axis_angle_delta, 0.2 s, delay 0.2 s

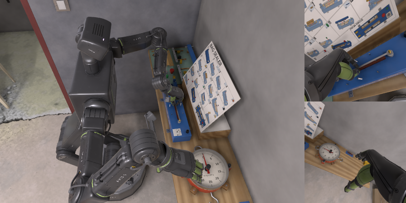R 343 -478 429, 0 0 -100, 100 0 0, 96, tips 15 -12 123, 21 106 124, 4 106 125, -13 107 122, -28 104 102. L 437 48 75, 1 0 -100, -98 -18 -1, 0, tips 15 -36 124, 16 -54 125, 6 -45 63, -10 -42 56, -22 -42 51. Base. Camera 233 -730 1095, 5 62 -79, 100 -5 3

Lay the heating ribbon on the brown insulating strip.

right position: 0.0 0.0 0.0
left position: 0.0 0.0 0.0; gripper: 0.4; thumb: 0.0 0.3 0.0; index: -0.1 -0.5 0.0; middle: 0.0 0.1 0.2; ring: 0.0 0.0 0.2; little: 0.0 0.1 0.2
base: 0.0 0.0 0.0
